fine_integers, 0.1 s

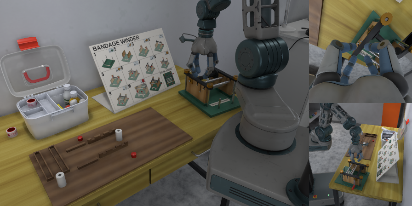R 381 -339 158, -1 0 -100, -61 -79 0, 38, tips 0 -28 158, 28 0 157, 0 28 157, -28 0 157. Base. Camera 32 637 624, 44 -73 -52, -86 -52 0
38067,-33923,15754,-29705,10197,124,3761,0,-2847,15760,2803,0,15710,0,2813,15703,-2818,0,15731,0,0,0

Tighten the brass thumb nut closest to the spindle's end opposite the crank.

39669,-34835,15744,-31189,3248,36,3790,0,-2867,15767,2781,0,15726,0,2750,15693,-2829,0,15727,7,-1,-3
